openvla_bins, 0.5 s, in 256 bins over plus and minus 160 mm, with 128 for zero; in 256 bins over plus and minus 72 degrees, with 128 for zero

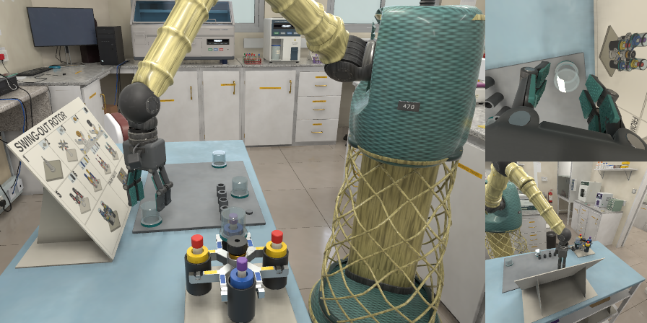R -222 89 863, 0 93 37, -94 -12 30, 63. Camera 475, 1 -93 -37

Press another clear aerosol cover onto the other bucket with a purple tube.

128 143 134 128 128 128 143
